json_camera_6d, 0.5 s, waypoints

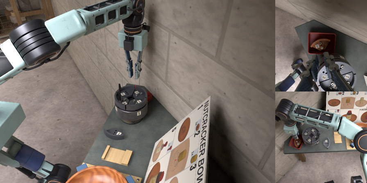R -15 -77 933, 1 78 63, 93 23 -30, 17. Base. Camera 674, -1 -78 -62
{"arm": {"position": [-0.015, -0.077, 0.933], "rotation": [0.379, -0.584, 0.718, 0.925, 0.228, -0.303], "gripper": 0.017}, "base": [0.000, 0.000, 0.000]}

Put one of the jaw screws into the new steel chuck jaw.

{"arm": {"position": [-0.011, 0.014, 1.002], "rotation": [0.318, -0.598, 0.736, 0.948, 0.189, -0.255], "gripper": 0.017}, "base": [0.000, 0.000, 0.000]}
